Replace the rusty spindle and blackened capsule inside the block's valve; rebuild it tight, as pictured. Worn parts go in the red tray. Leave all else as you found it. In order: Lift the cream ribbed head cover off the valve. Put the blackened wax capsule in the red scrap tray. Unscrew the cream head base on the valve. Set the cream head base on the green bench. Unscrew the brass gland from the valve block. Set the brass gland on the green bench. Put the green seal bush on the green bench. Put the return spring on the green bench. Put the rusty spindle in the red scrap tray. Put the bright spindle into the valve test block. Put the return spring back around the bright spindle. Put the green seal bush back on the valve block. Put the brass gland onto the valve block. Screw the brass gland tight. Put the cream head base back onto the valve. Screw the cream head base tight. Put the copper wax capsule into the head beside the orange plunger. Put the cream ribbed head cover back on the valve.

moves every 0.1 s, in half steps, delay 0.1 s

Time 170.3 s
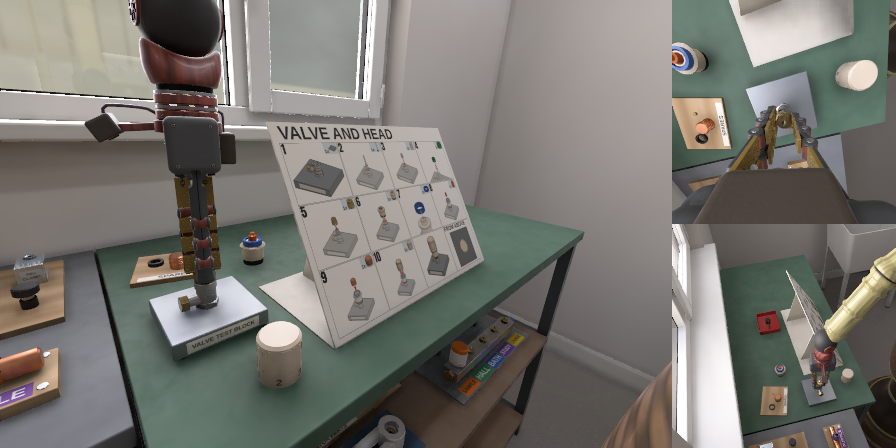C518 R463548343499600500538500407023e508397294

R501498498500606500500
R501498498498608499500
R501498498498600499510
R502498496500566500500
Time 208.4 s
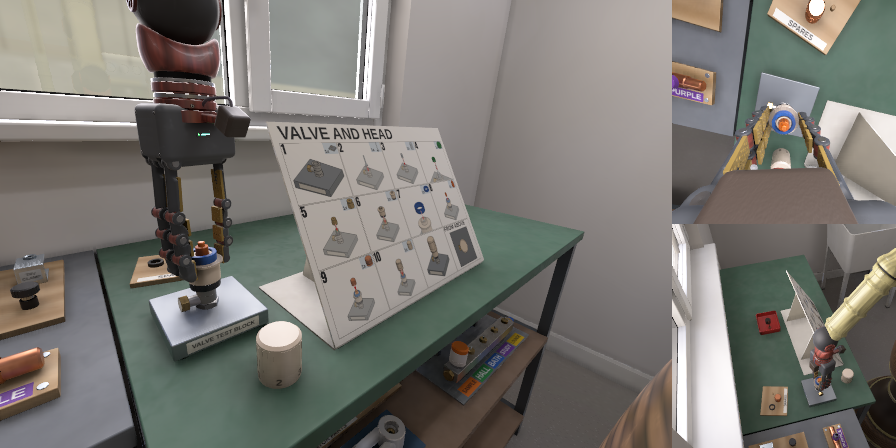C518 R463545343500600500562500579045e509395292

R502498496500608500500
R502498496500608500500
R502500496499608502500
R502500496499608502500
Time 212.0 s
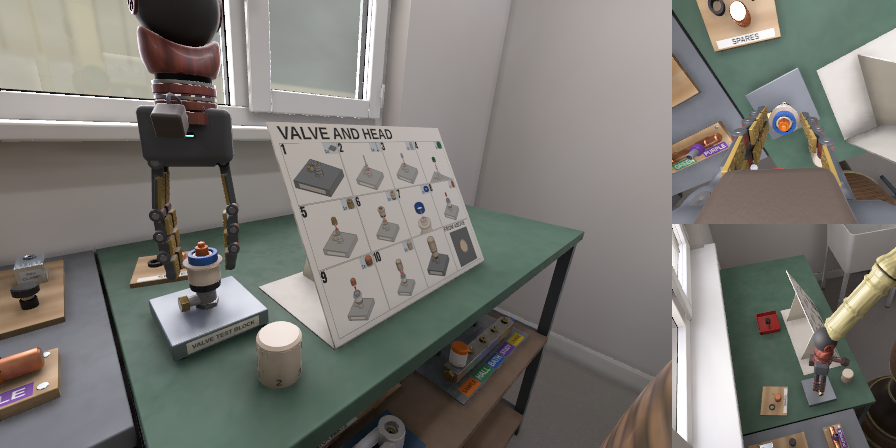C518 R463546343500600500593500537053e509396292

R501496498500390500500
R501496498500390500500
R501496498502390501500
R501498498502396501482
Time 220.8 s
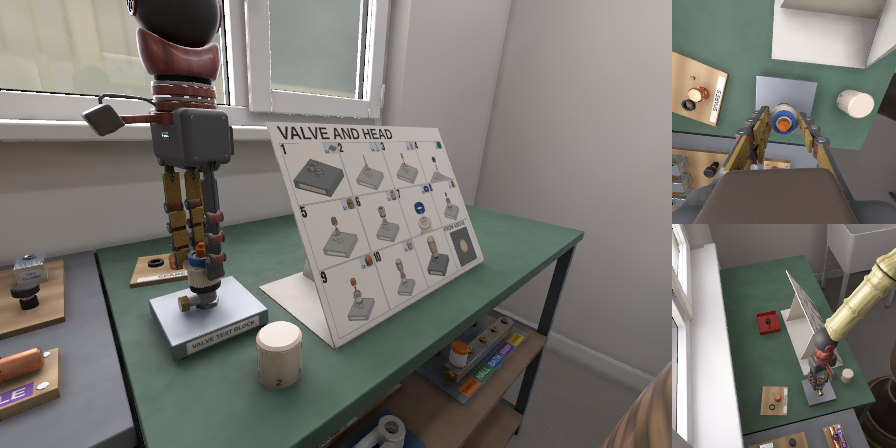C518 R463546343500600500574500433045e509396292

R501496498500538500500
R501496498500538500500
R501496498500536500500
R501496498500536500500
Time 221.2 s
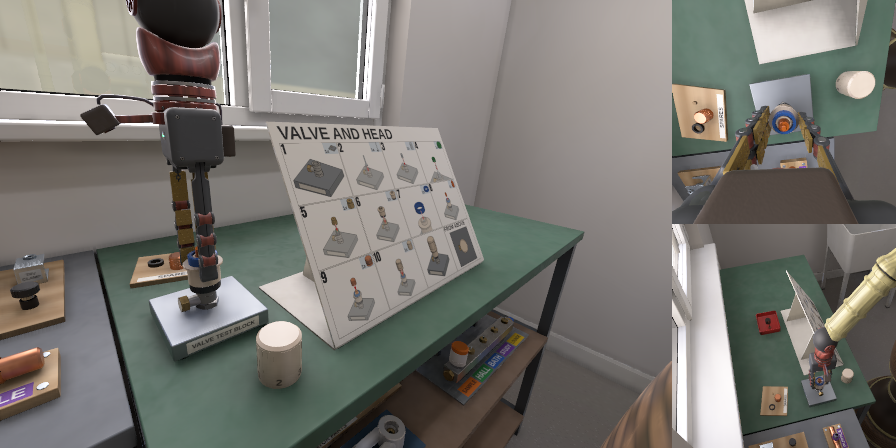C518 R463546343500600500554500416045e509396292

R501496498500536500500
R501496498500538500500
R501496498500538500500
R501496498500538500500
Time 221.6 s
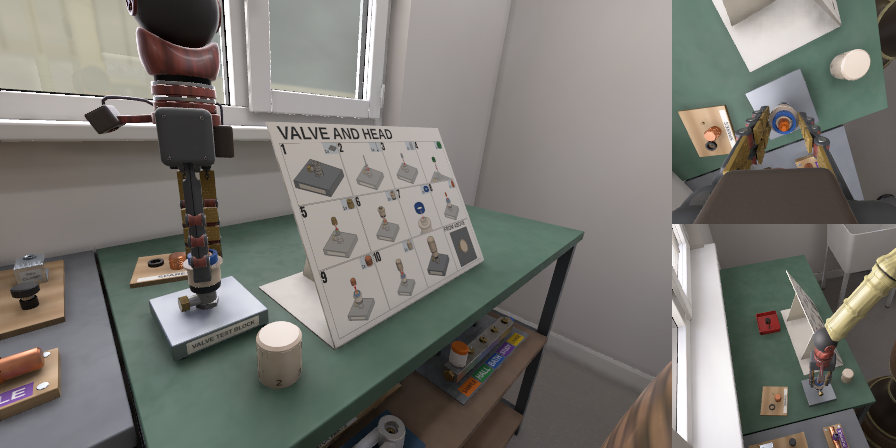C518 R463546343500600500530500405045e509396292

R501496498500538500500
R501496498500536500500
R501496498500528500500
R501496498500520500500
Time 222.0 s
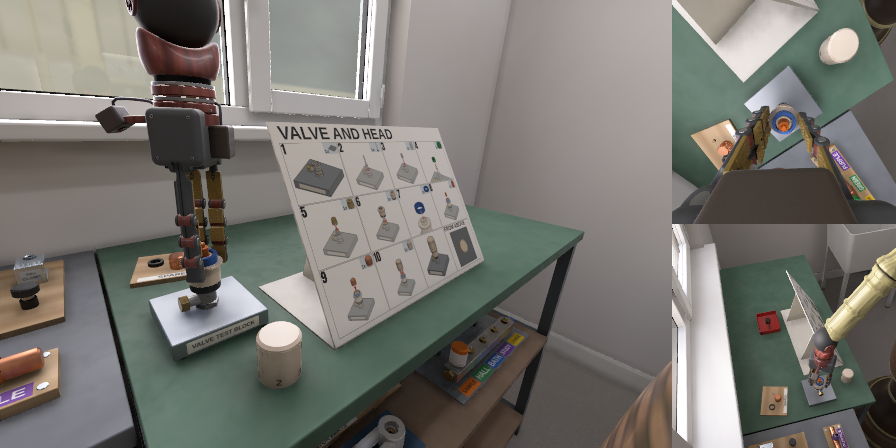C518 R463546343500600500505500400045e509396292

R501496498500516500500
R501496498500514500500
R503496499500514500500
R504496497500514500500
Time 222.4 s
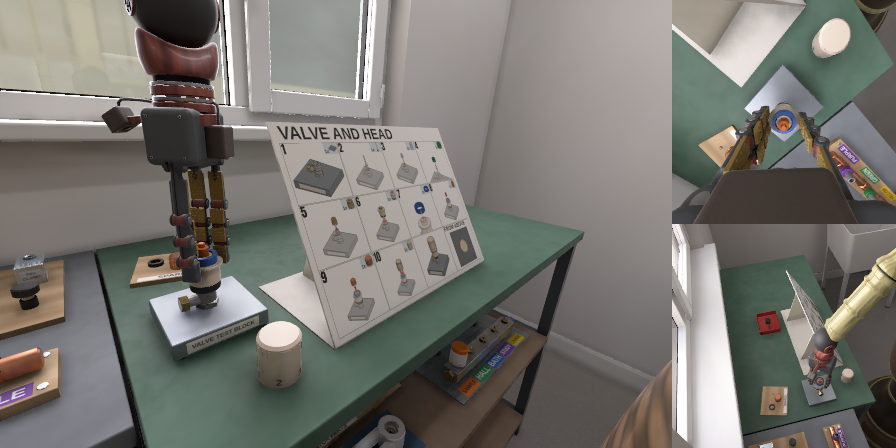C518 R462546343500600500494500400045e509396292

R501496498500500500500
hold
hold
hold
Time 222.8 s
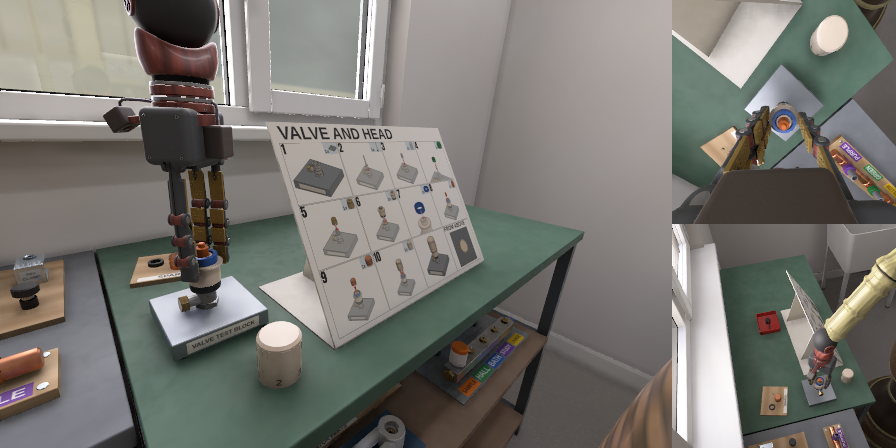C518 R462546343500600500492500400045e509396292

hold
R504496497500498500510
hold
hold
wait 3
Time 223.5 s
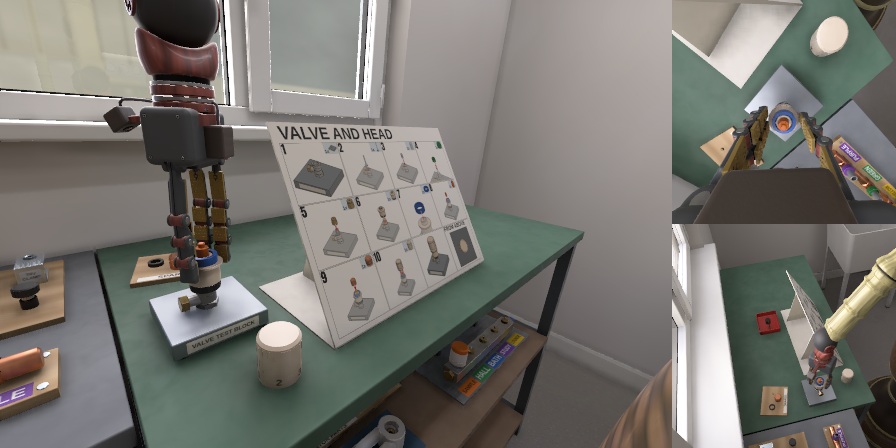C518 R462546342500600500493500400054e509396292

hold
R500486500
R501466498
R501444498
R502432496500500500491
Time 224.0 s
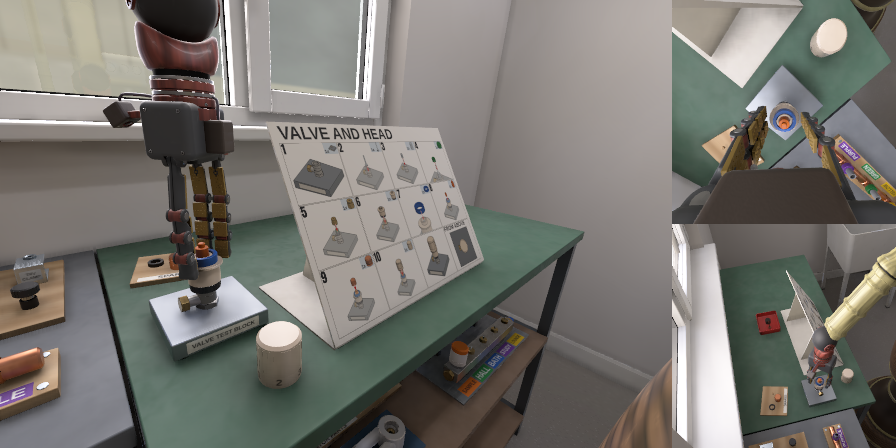C518 R462544343500600500493500400055e510395291

R492440507500494500500
R479460525500482500500
R461484550500468500500
R446498572500454500500
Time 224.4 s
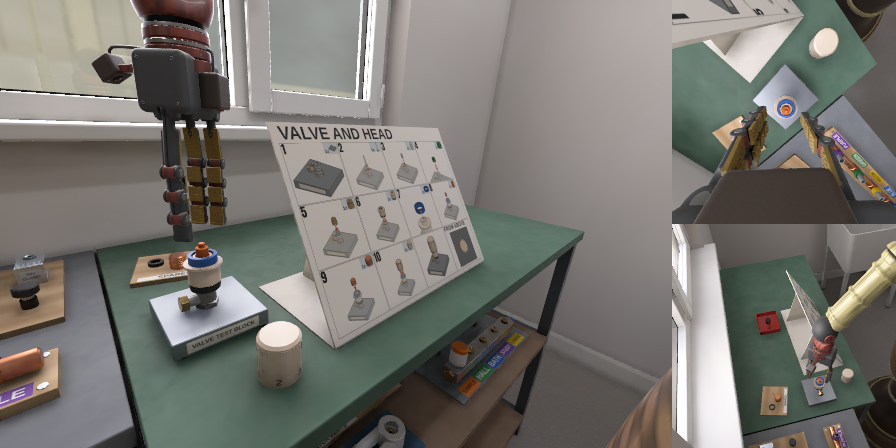C518 R461532345500600500498500400053e512390289

R436504587500448500500
R435512589500444500500
R437522585502444501500
R441536578502444501500
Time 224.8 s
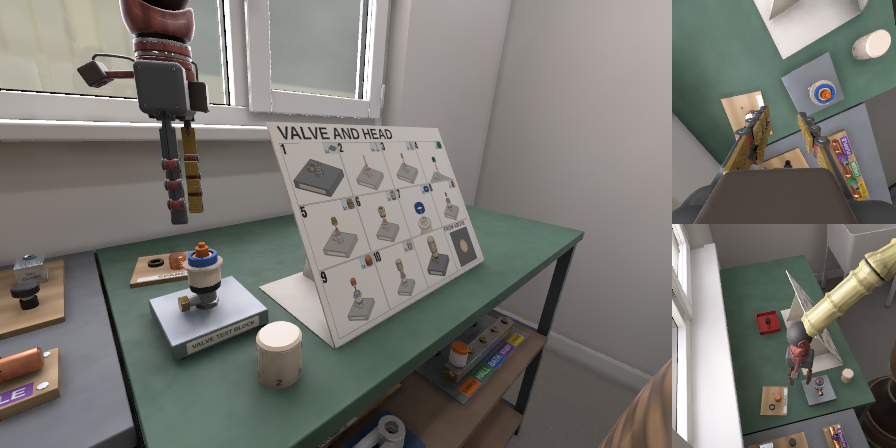C518 R450533359501600500527499404046e504400299

R449552564502444501500
R461568550501444503500
R476568531501452503500
R489554515503462504500
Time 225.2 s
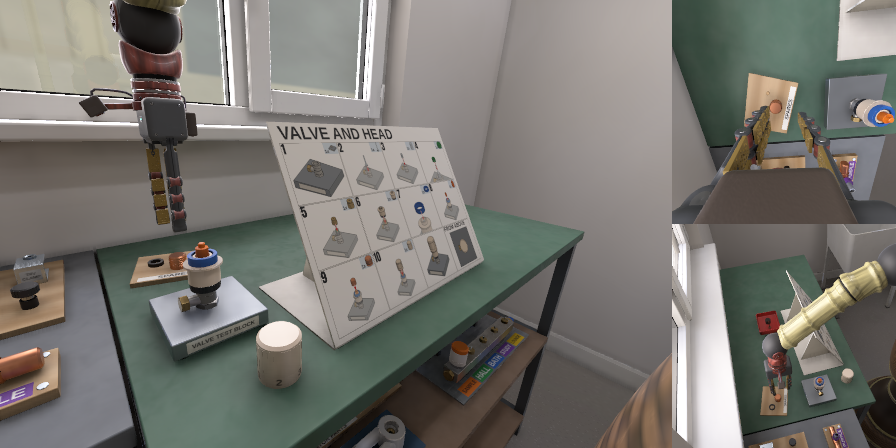C518 R437544375501600499566499425046e496417309

R497530501504476502500
R502512496
hold
R501496498
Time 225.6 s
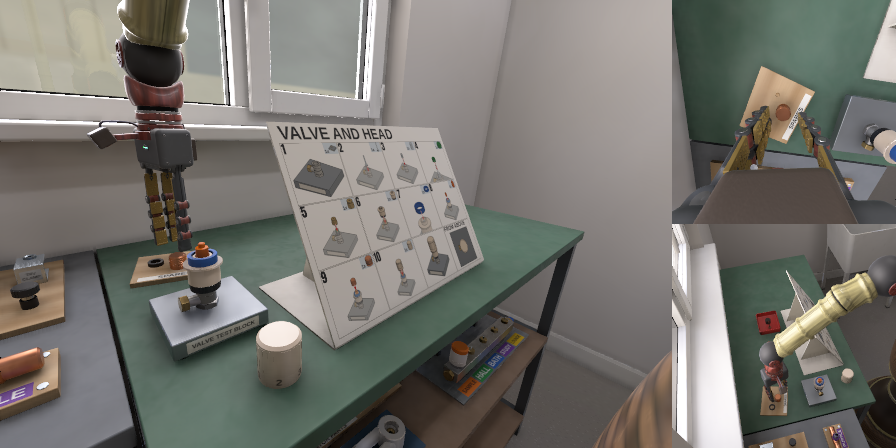C518 R436553377500600500579499439046e494423312

hold
hold
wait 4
R502494496
hold
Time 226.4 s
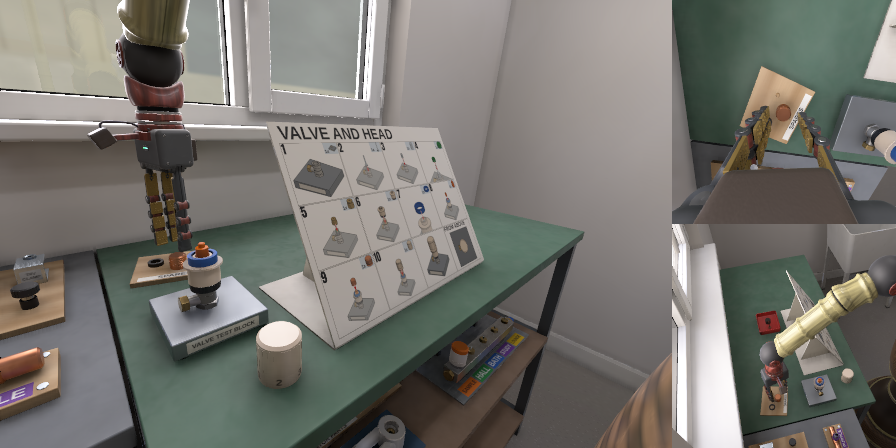C518 R436553377500600500579500439046e494423312

hold
hold
R499514497
R499528497
R499536497
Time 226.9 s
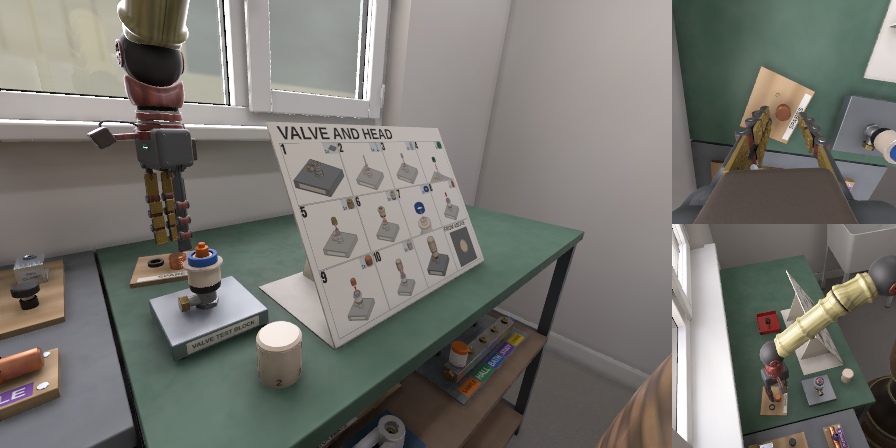C518 R436553377500600500579500439046e494424312

R498526499499500502470
R502518496
R502506496
R502500496
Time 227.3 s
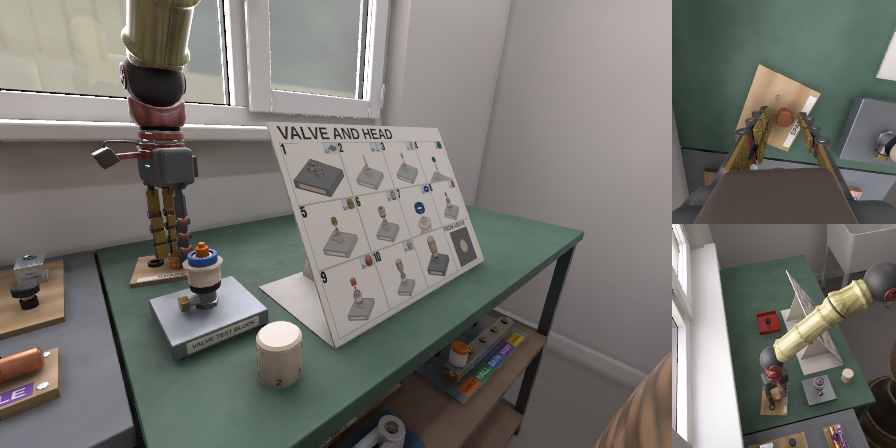C518 R435560377500600499579500439046e492428313

hold
hold
hold
hold
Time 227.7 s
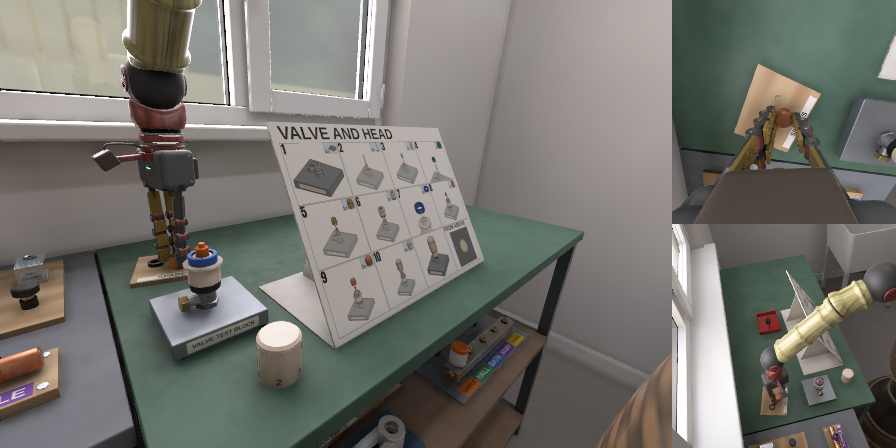C518 R435561377500600499579500439027e492428314

hold
hold
R501480498
R502458496
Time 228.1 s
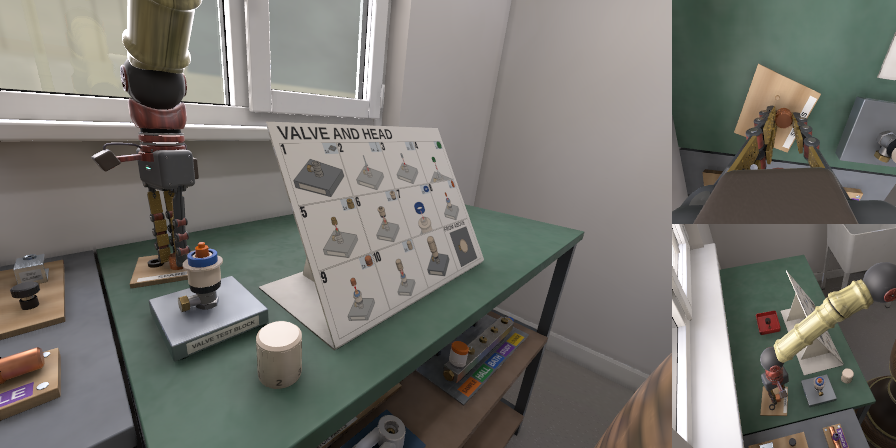C518 R435561377500600499579500439026e492428314

R506424492
R513404482
R524400467
R538412449
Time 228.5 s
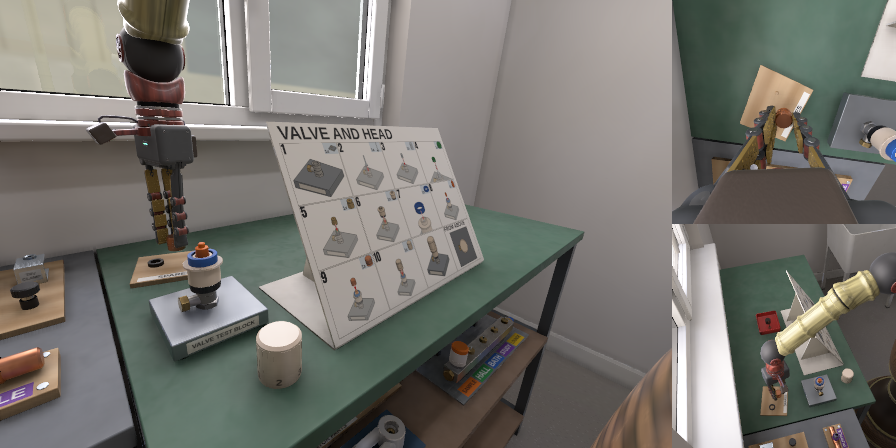C518 R437549376499600500579501439026e495419310

R552430434
R560444420
R566462412
R568476408
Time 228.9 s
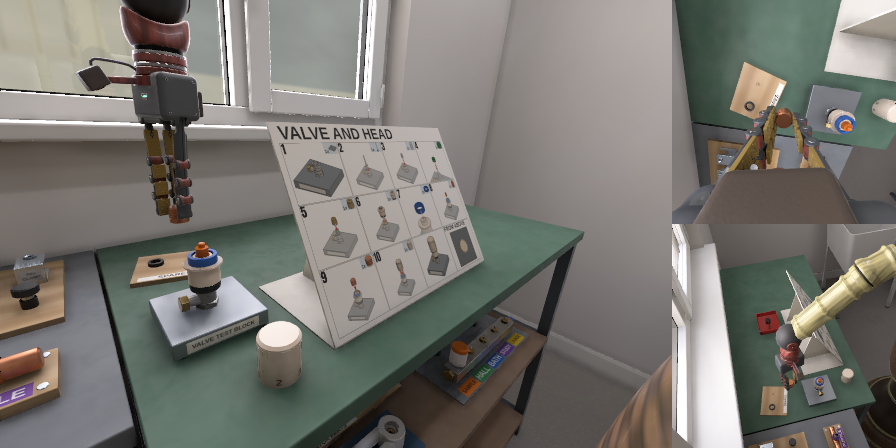C518 R446534364499600500579501439026e504402300

R566488412
R559492422
R544496441
R527498462
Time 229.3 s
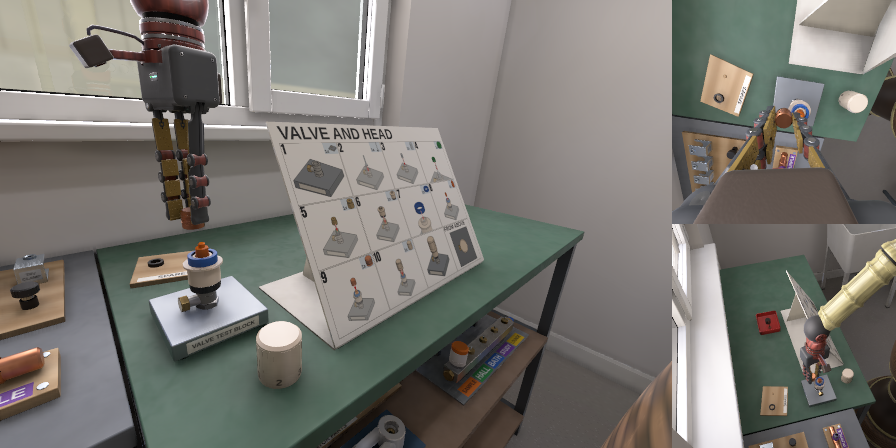C518 R459531347499600500579501439026e512390289

R513498482
hold
hold
hold
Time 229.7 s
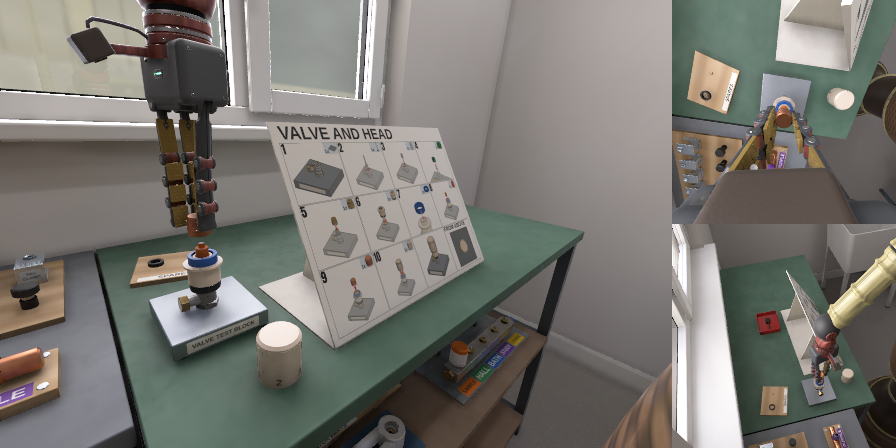C518 R463531342500600500579500439026e514388287

hold
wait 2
R501500498
R501502498
R501506498501500498500
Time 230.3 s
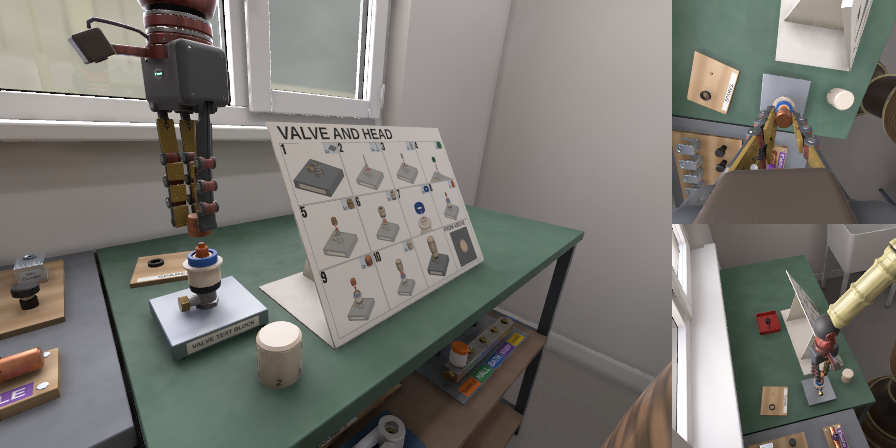C518 R463531343500600500579500439026e514388287

R501506498
R501506498
R501504498
R501506498
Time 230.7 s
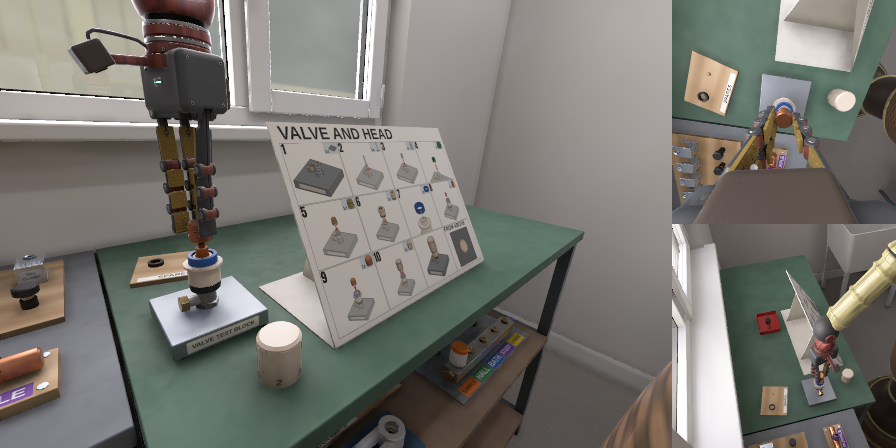C518 R463533343501600500579499439026e513389288

R502506496
R501506498
R501506498
R501504498
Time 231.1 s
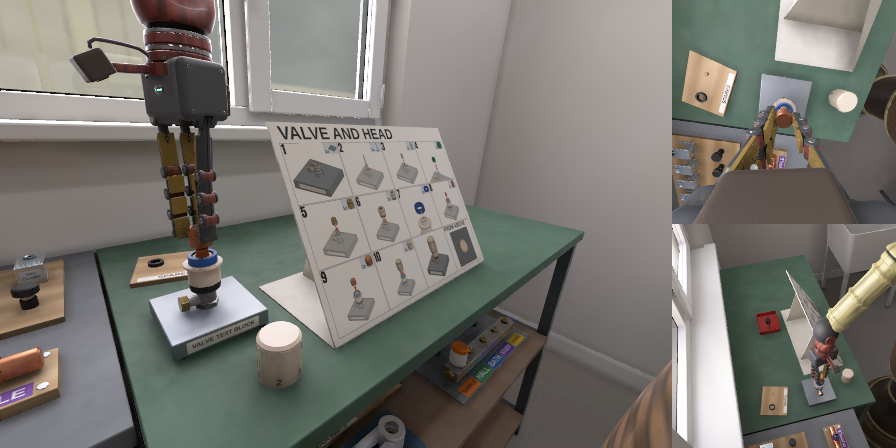C518 R463534343500600500579499439026e512390288

hold
hold
R501500498502500501512
hold
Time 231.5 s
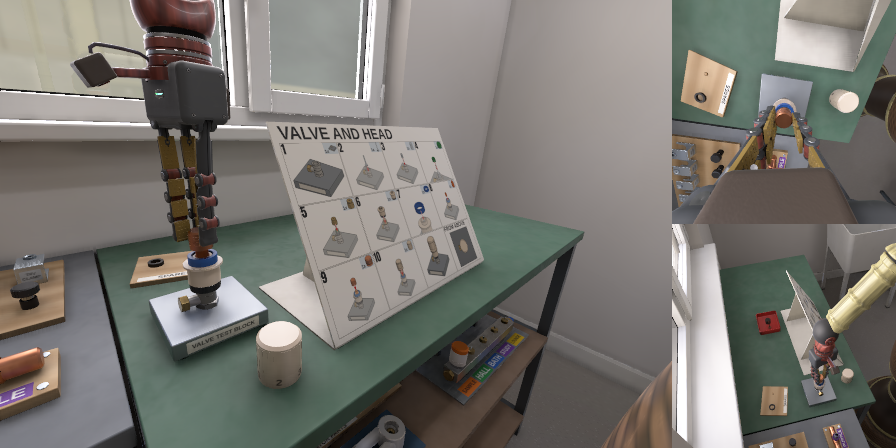C518 R463535343500600500579500439026e512391288

hold
hold
hold
hold
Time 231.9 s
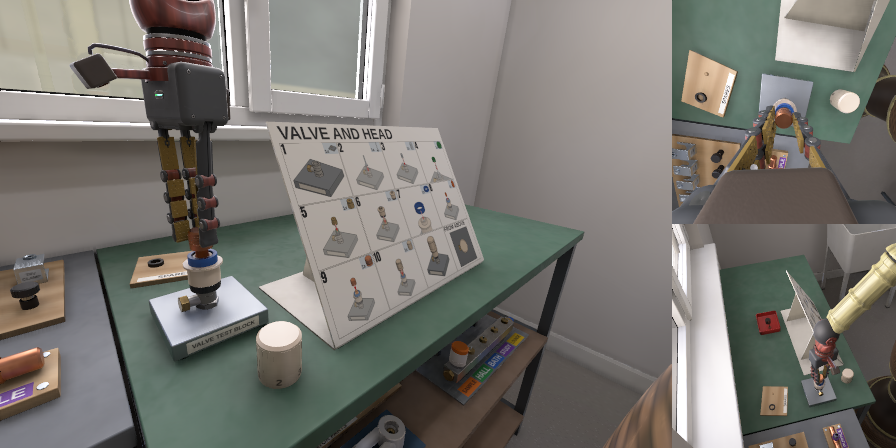C518 R462536343500600500579500439030e512391288

R504492497500500500509
R504480497
R501466498
R501460498
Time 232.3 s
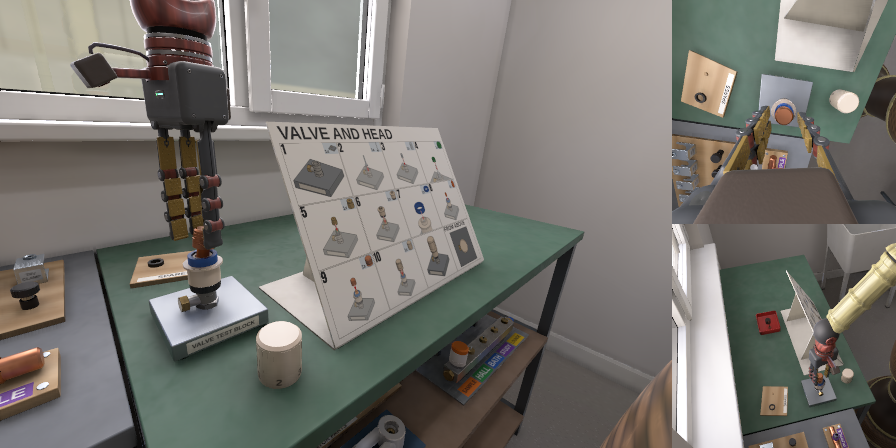C518 R463535342500600500579500439047e513390288

R501464498
R502478496
R501490498
hold
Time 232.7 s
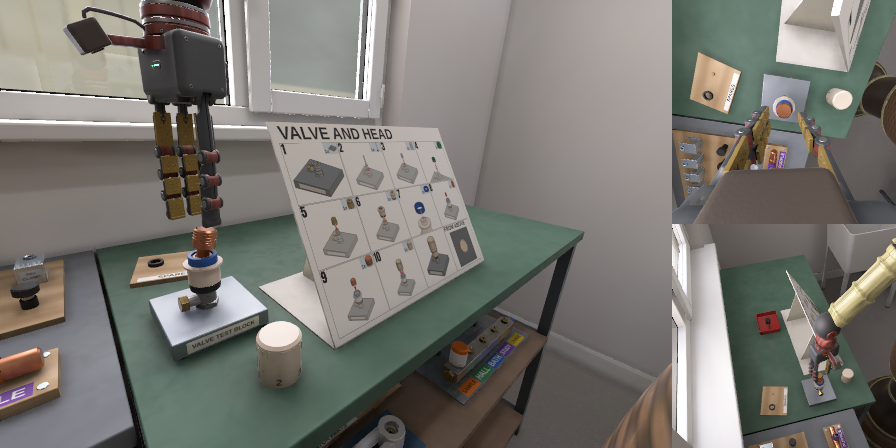C518 R463529343500600500579500439046e515387286

hold
hold
hold
R501498498500520500500
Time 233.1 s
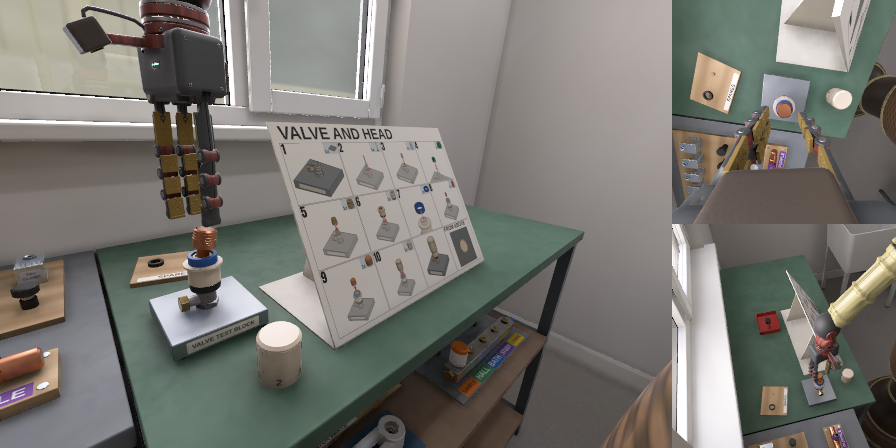C518 R463529343500600500579500439046e515387286

R501500498500546500500
R501502498500576500500
R502504496500596500500
R502504496500608500500
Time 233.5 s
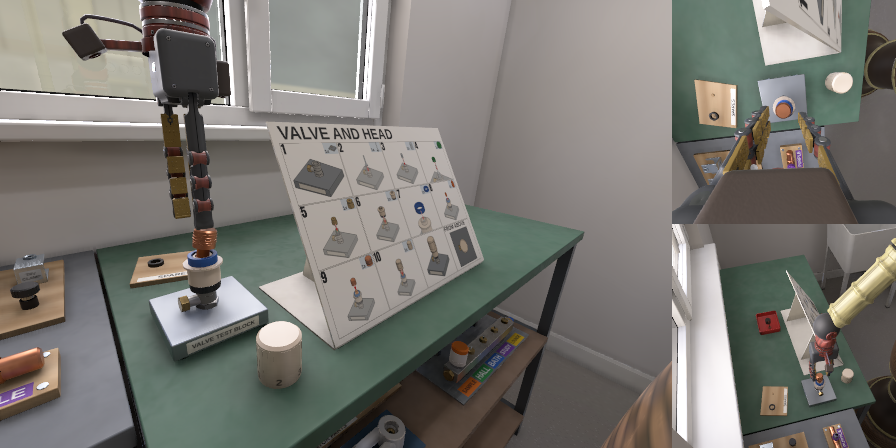C518 R463529343500600500558500419046e514387286

R501504498500610500500
R501502498502610501500
R501502498502606501500
R502500496500588500500
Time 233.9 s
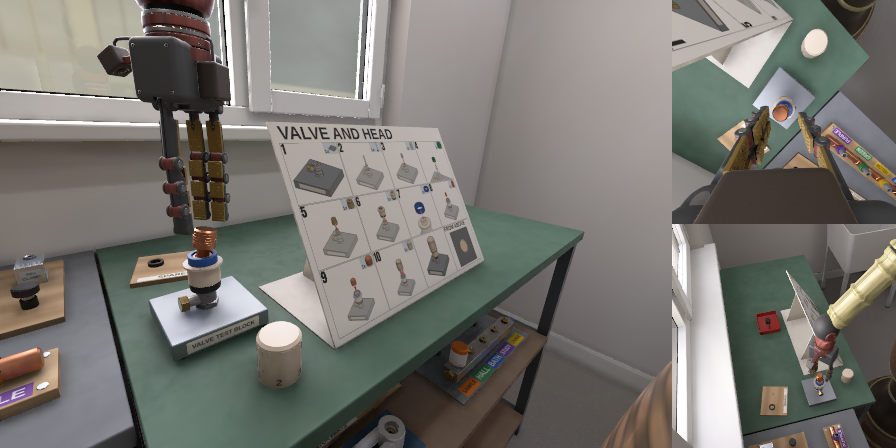C518 R463531343500600500477500403046e514388287

R502504496500566500500
R501518498500536500500
R501534498
R501534498
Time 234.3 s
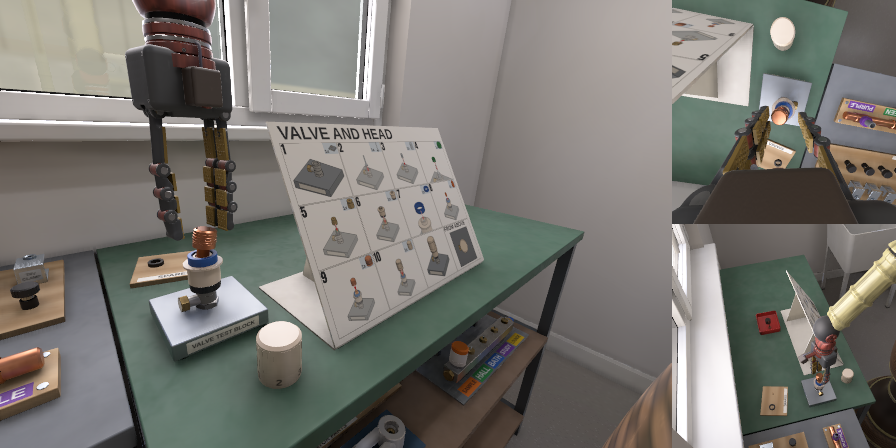C518 R463534342500600500441500419046e513389287

R501522498502500501474
R501508498502500501500
hold
hold
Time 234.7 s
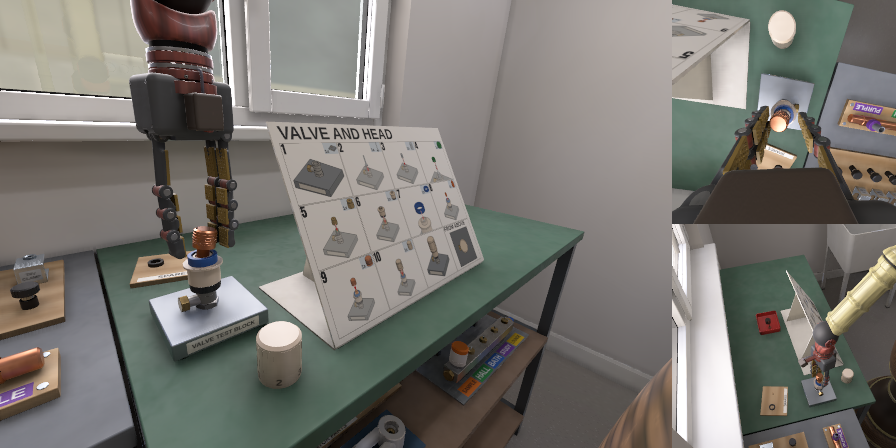C518 R463538342500600500441500419046e511392289

hold
hold
hold
hold
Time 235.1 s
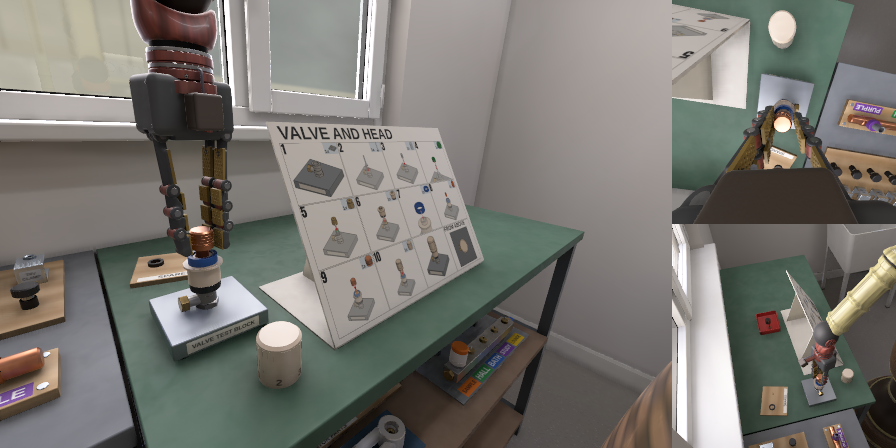C518 R462538342500600500441500419027e511392289

hold
hold
hold
R501496498500500500490
hold
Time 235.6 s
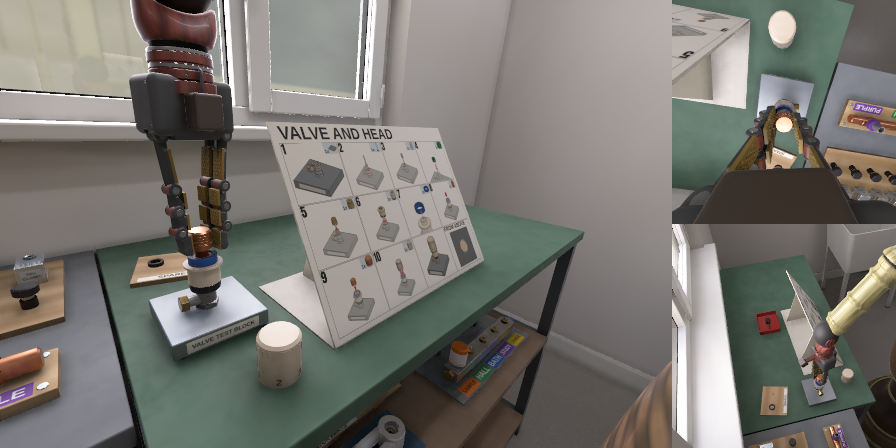C518 R463538342500600500441500419026e511392289

hold
hold
hold
hold
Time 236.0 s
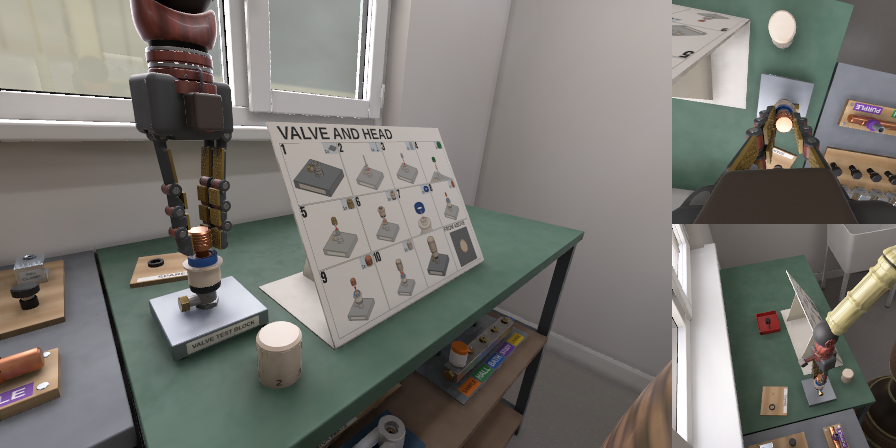C518 R462538342500600500441500419026e511392289

hold
R503496499500500500512
hold
hold
hold
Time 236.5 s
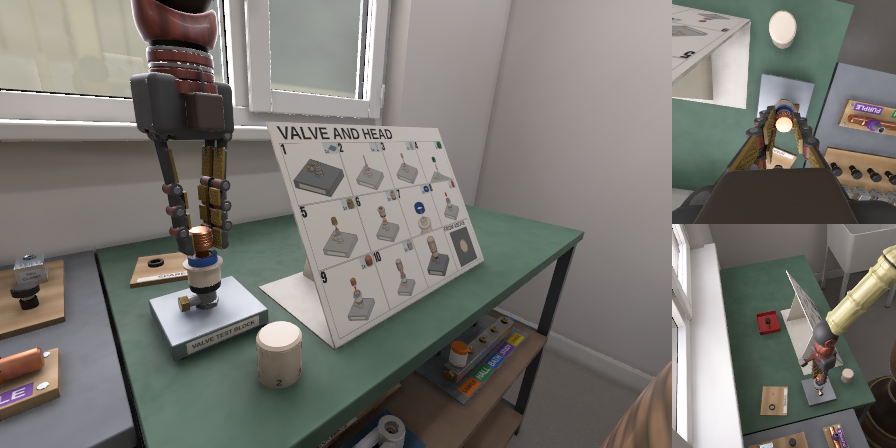C518 R463538343500600500441500419026e511392290

hold
hold
hold
hold
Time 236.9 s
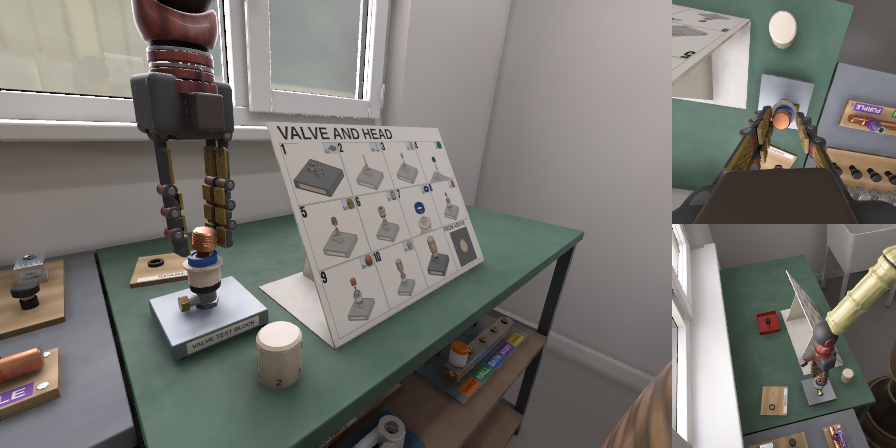C518 R463538343500600500441500419038e511392290

R502486496500500500508
R502468496
R501452498
R501448498
R501460498
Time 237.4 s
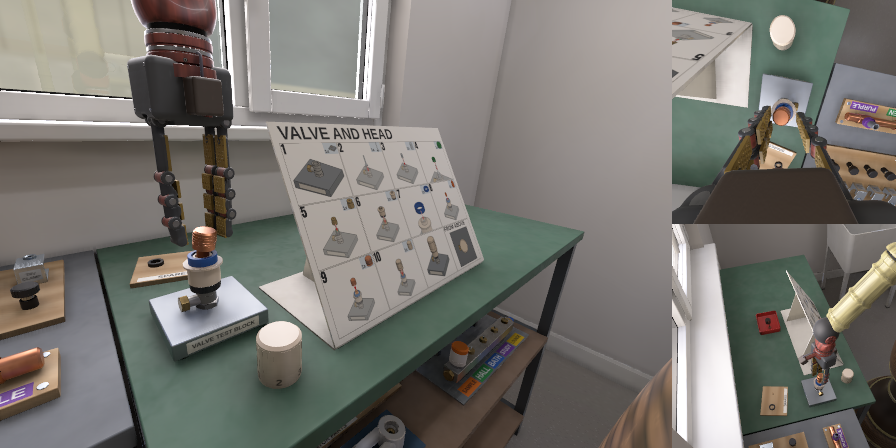C518 R463535342500600500441500419040e513389287

R501478498
hold
hold
hold
